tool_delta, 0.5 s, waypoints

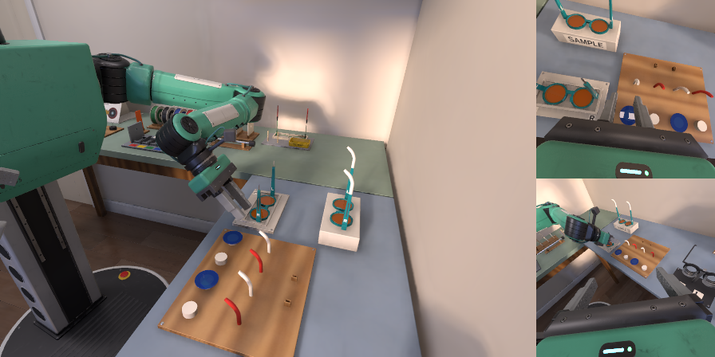R -315 190 279, 71 53 46, 52 5 -85, 110. L -49 364 517, 63 75 -19, -29 0 -96, 30. Base. Camera 456, 1 48 88, 100 -2 0

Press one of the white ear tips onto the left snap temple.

R500500500500500500500 L511525535500500500500 B500500500
